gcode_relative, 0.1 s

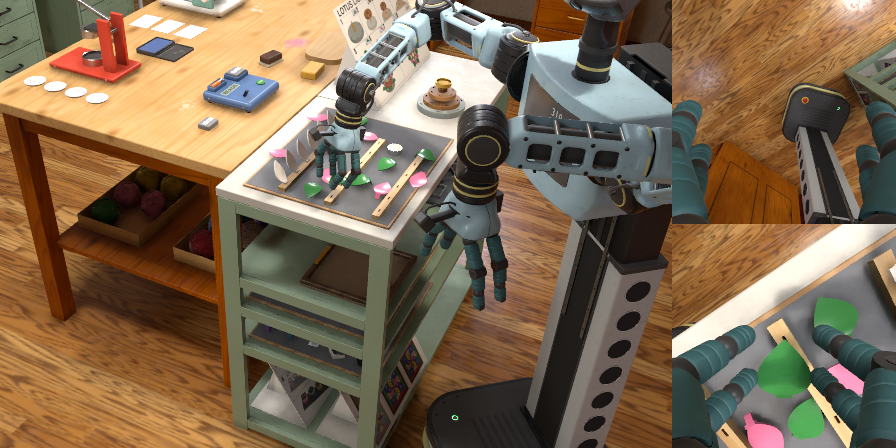R 443 -314 934, 21 6 -97, 30 -95 1, 39, tips 19 -28 131, 19 28 131, -19 28 131, -19 -28 131. L 431 349 1190, 0 0 -100, 24 -97 0, 112, tips 19 66 131, 19 -66 131, -19 -66 131, -19 66 131. Base. Camera 855 1163 1918, -22 -78 -59, -97 25 3

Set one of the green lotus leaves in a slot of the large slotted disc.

T1 G91 G1 X-3.4 Y-3.9 Z2.2 A0.0 B0.0 C0.0 S39.6
